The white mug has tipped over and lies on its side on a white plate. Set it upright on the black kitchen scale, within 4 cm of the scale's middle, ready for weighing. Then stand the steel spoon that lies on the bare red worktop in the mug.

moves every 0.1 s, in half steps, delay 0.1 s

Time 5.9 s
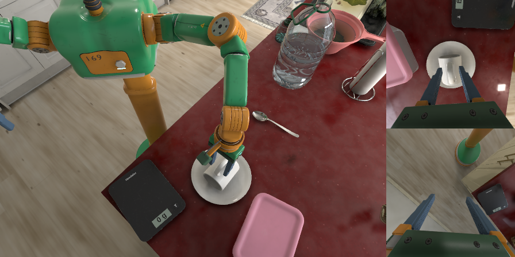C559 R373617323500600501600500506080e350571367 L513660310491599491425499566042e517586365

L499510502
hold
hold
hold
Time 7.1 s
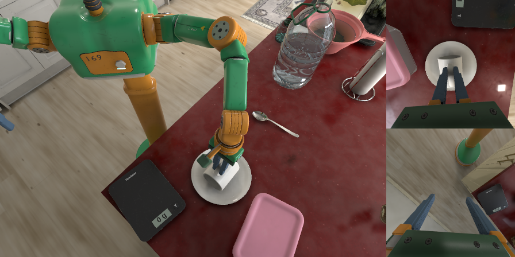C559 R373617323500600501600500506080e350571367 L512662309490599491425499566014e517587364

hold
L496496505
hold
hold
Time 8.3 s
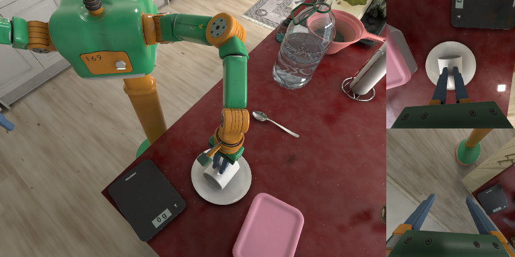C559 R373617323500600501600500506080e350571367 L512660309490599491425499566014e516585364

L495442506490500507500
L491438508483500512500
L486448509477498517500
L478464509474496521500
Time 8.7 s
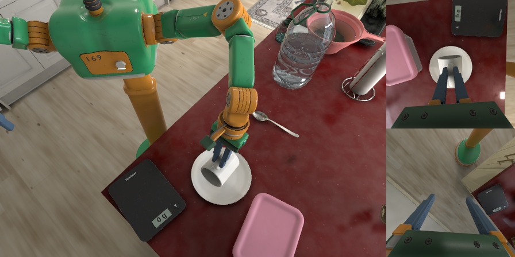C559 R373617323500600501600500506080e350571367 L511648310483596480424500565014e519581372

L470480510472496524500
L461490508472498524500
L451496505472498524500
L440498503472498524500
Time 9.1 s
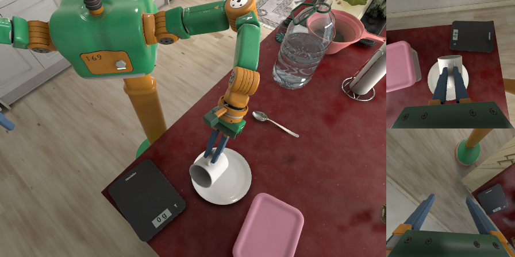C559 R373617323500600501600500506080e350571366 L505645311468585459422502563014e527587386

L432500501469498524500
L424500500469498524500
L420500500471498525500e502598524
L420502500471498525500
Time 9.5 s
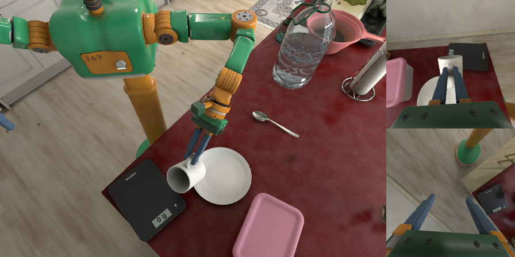C559 R373617323500600501600500506080e350571366 L491645310457567439420503560014e531604395

L423506502471498525500
L425506503471498525500
L432506504472498524500
L438508503472498524500
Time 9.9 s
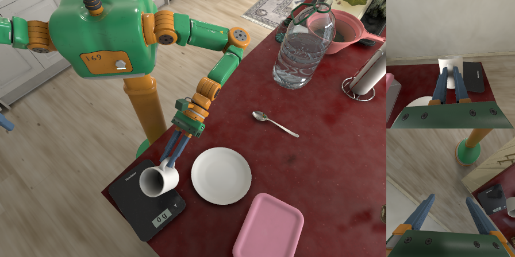C559 R373617323500600501600500506080e350571366 L475647308448542425418502558014e529620399

L448510503471498525500
L458514506472498524500
L467520507473498522500
L477526507473498522500
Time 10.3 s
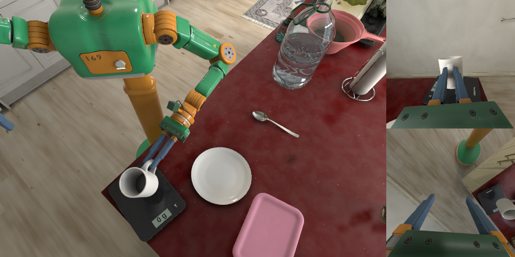C559 R372617323500600501600500506080e350571366 L463649308445513418417500556014e520637403

L488536506477496517500
L495542506483498512500
L497534508488500509500
L500524507494500505500
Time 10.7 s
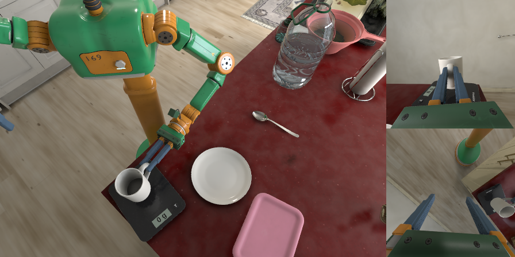C559 R373617322500600501600500506080e350571366 L461657308446492416416499554014e519639397

hold
L500504503
hold
hold
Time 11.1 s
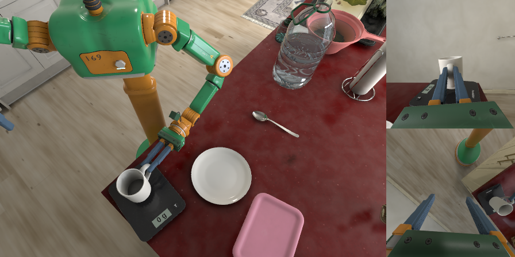C559 R372617323500600501600500506080e350571366 L461659309446490416416499554014e518641396

L502500501
L504510501496500502500
L509522502
L510528500497500500500
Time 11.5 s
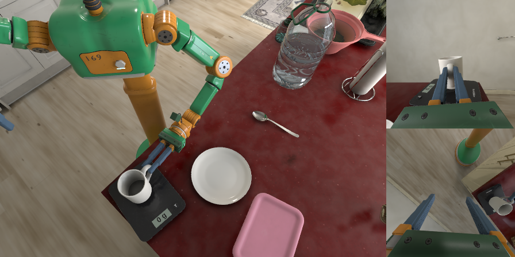C559 R372617323500600501600500506080e350571366 L461661309446488416416499554014e517641396

L509528502497500500500
L503524502
L502516501
hold
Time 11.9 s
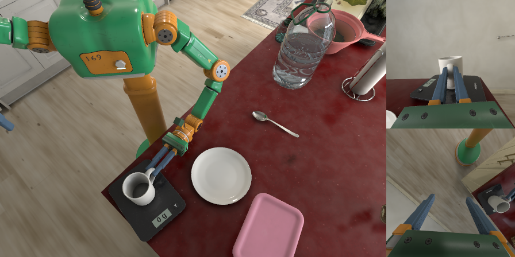C559 R373617323500600501600500506080e350571366 L463667308446487417416500554014e515643394

L500504503
hold
hold
L500500500500500500500
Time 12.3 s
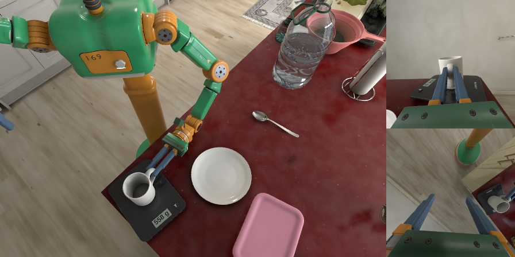C559 R372617323500600501600500506080e350571366 L463667308447486416416500554014e514644393

hold
hold
hold
L500500500500500500520
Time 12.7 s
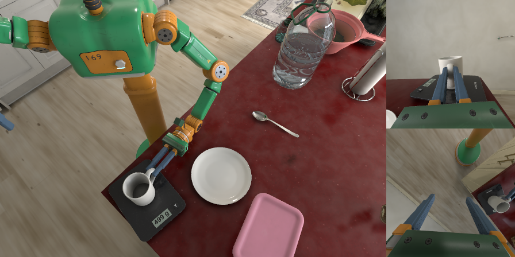C559 R372617323500600501600500506080e350571366 L463667308447487417416500554014e514643393

hold
hold
hold
L502496507500500500506
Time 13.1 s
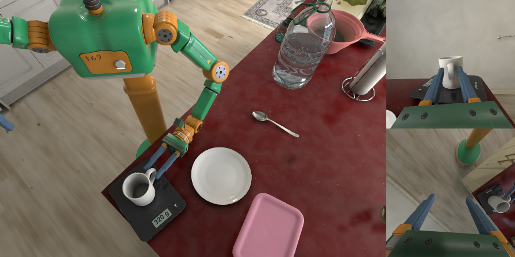C559 R372617323500600501600500506080e350571366 L463667308447487416416500554034e514643393

L506488512
L514476521
L526456535502500501500
L538440546503496502500
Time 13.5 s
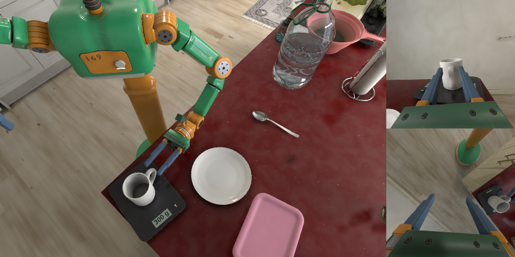C559 R372617323500600501600500506080e350571366 L465663311447487416416500554040e517641395

L549438552506492502500
L554448551509488502500
L555466539515482504500
L557484528518476506500
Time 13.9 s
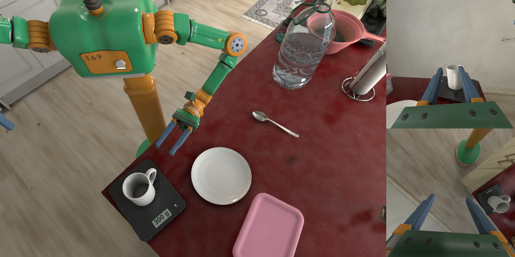C559 R373617323500600501600500506080e350571366 L475652322452493413413496548040e528624402

L560498520522472507500
L567504518525470507500
L578508519526470505500
L586508522525470504500
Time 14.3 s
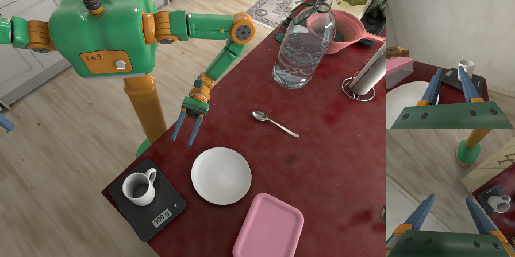C559 R373617323500600501600500506080e350571366 L489651327470508405406484529040e531606397

L595506527525468504500
L600506530525468504500
L603506530525468504500
L604506531525468504500
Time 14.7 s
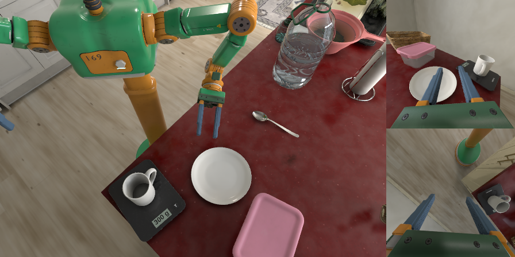C559 R373617323500600501600500506080e350571366 L509653333489526404403478505040e529590387

L605504534525468504500
L605504534525468504500
L603506536526468505500
L602506537526468505500e476470482
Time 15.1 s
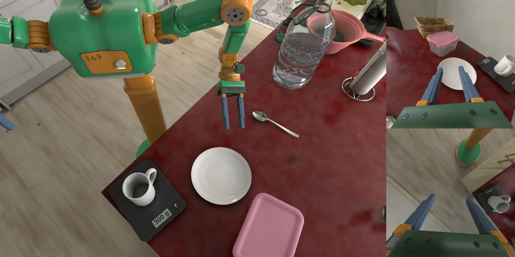C559 R373617323500600501600500506080e350571366 L531654340508544411405476479040e523579383

L604504538526468502500e478478479
L603504540526468502500e482484481
L598504539528468503500e483488482
L591504536528468503500e484492481
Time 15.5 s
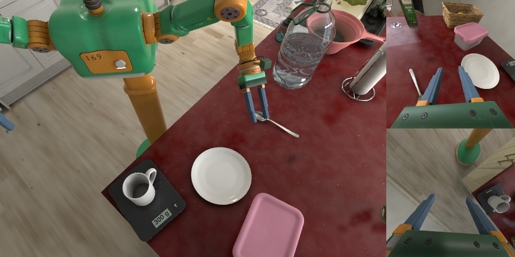C559 R373617323500600501600500506080e350571366 L552655348524561424413478455040e519574379

L582504534526468502500e484496478
L573504533527470501500
L563508530529470502500
L552520527528470503500e498502493
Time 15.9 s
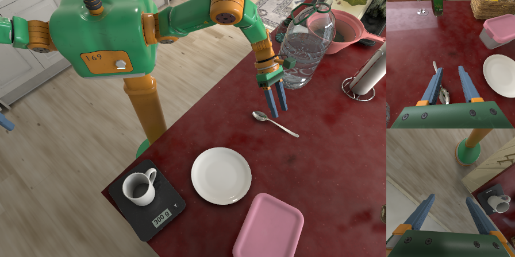C559 R373617323500600501600500506080e350571366 L569656355536575444426487434040e516574375

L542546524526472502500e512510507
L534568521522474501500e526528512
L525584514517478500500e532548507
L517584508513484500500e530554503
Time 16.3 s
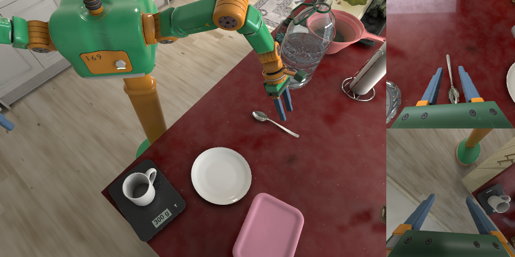C559 R373617323500600501600500506080e350571366 L577668359542584466441497420040e519577375

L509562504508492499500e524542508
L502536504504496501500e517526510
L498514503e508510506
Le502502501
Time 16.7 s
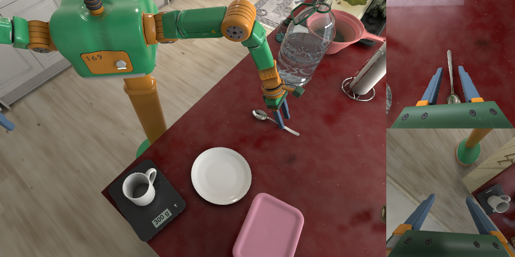C559 R373617323500600501600500506080e350571366 L579680359543586473445501416040e524586376

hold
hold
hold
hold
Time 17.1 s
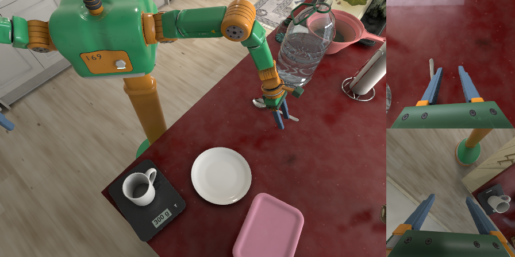C559 R373617323500600501600500506080e350571366 L579680359543586473446501416040e524586377

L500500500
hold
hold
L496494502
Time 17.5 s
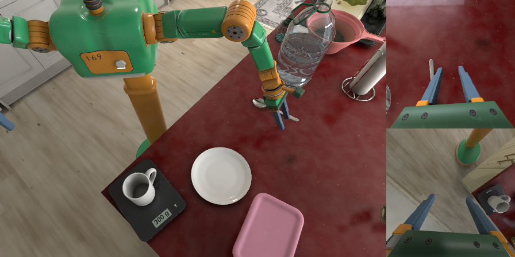C559 R373617323500600501600500506080e350571366 L579680359543586473446501416040e524587377

L496490502
L498482503
L500478507
L502480524500498500500
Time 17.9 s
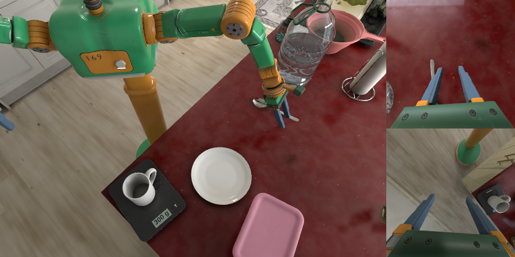C559 R373617323500600501600500506080e350571366 L579677359543586473446501416040e524585377

L506486542
L511492556500496500500
L513498560499494502500
L511508546
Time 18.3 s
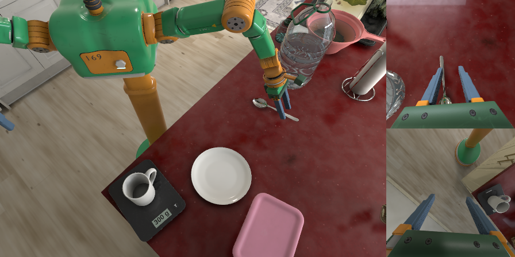C559 R373617323500600501600500506080e350571366 L581675368543586474447500415040e524583380

L508518529500496500500
L505516514
L501510506
L499504502
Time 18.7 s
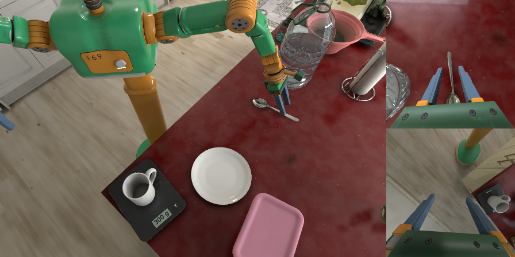C559 R373617323500600501600500506080e350571366 L583678374544586474449500414040e527586384

hold
hold
hold
hold
L499510502498500499496
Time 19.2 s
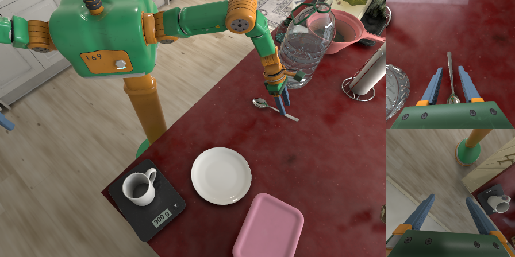C559 R373617323500600501600500506080e350571366 L583678374544586474449500414040e527586384

L500520500
L500524500
L502526501
L500520500
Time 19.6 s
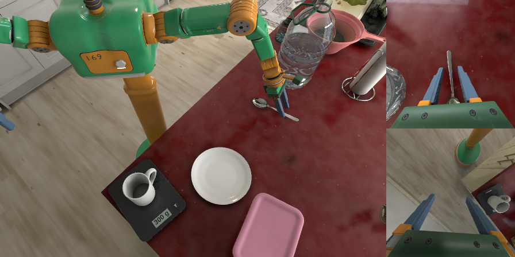C559 R373617323500600501600500506080e350571366 L583683373544586474449500414036e528589385

L499512502
hold
L499500502
hold
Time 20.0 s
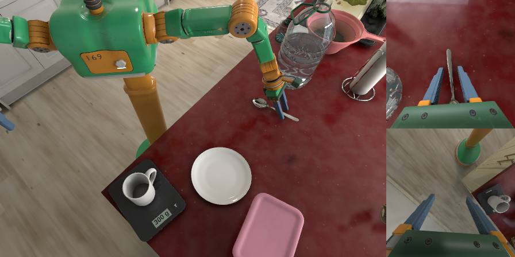C559 R373617323500600501600500506080e350571366 L583686373544586474449500414036e529592387

L499500502500500500464
hold
hold
L496498502
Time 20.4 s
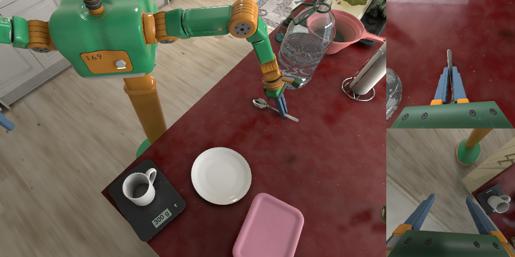C559 R373617323500600501600500506080e350571366 L584686373544586474449500414009e529592387

hold
hold
hold
L499492502
L499482502
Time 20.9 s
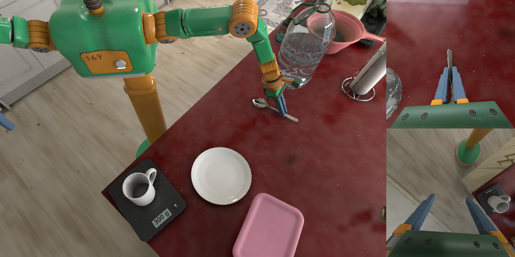C559 R373617323500600501600500506080e350571366 L583686373544586474449500414008e529592387

L498468503500502500500
L496456499497502500500
L492440494493506500500
L487428488490510500500
